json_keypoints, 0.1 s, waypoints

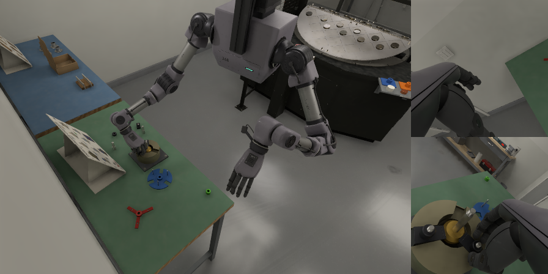R 417 -348 83, 0 3 -100, -6 100 3, 24, tips 15 26 124, 22 66 125, 5 64 124, -12 41 59, -28 39 53. L 440 270 409, 0 0 -100, -100 0 0, 96, tips 15 12 123, 26 -105 124, 5 -106 125, -16 -106 122, -40 -102 103. Base. Camera 967 462 1193, -57 -39 -72, -61 79 5
{"right": {"points": [417.1, -351.8, 202.6, 418.7, -370.4, 82.0, 415.9, -326.6, 83.2], "thumb": [15.0, 26.1, 123.5], "index": [22.1, 65.5, 125.1], "middle": [5.0, 64.4, 124.5], "ring": [-11.6, 41.2, 58.7], "little": [-27.5, 39.2, 52.8]}, "left": {"points": [440.5, 269.7, 529.3, 382.5, 269.7, 409.3, 498.5, 269.7, 409.3], "thumb": [15.0, 12.0, 123.1], "index": [25.9, -105.4, 124.4], "middle": [5.0, -106.2, 125.3], "ring": [-16.1, -106.3, 121.7], "little": [-39.7, -102.0, 103.2]}, "base": [0.0, 0.0, 0.000]}

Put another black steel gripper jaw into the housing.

{"right": {"points": [417.0, -352.3, 204.6, 418.9, -373.7, 83.8, 415.7, -323.3, 85.4], "thumb": [14.9, 21.7, 123.7], "index": [22.5, 67.3, 125.1], "middle": [5.0, 67.6, 124.4], "ring": [-11.6, 40.2, 64.7], "little": [-27.5, 38.2, 57.8]}, "left": {"points": [441.2, 269.2, 529.3, 383.2, 269.2, 409.3, 499.2, 269.1, 409.3]}, "base": [0.4, -0.5, 0.000]}
